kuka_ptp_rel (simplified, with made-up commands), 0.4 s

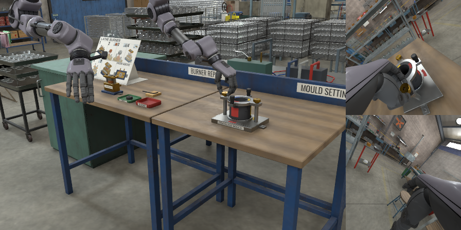R joints -42 12 130 150 45 -130, 282 -264 242, 26 -13 -96, 87 -40 30, 96, tips 15 -12 123, 26 105 124, 5 106 125, -16 106 122, -40 102 103. L joints -37 16 99 -10 -29 38, 242 386 125, 0 0 -100, -96 -29 0, 20, tips 15 -29 124, 22 -65 125, 5 -64 124, -11 -40 58, -27 -38 54. Torso joints 727. Base. Camera 1282 -689 552, -75 57 -33, 61 79 -4

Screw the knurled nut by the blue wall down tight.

L: PTP_REL {A1 0.64, A2 14.02, A3 2.84, A4 52.18, A5 -2.41, A6 -61.84}
L: GRIP(5.0)
L: SET_thumb({thumb_x -0.7, thumb_y 3.5, thumb_z 1.1})
L: SET_index({index_x 0.0, index_y -1.9, index_z 1.2})
L: SET_middle({middle_x 0.0, middle_y -2.1, middle_z 0.3})
L: SET_little({little_x -0.1, little_y -0.2, little_z -1.2})
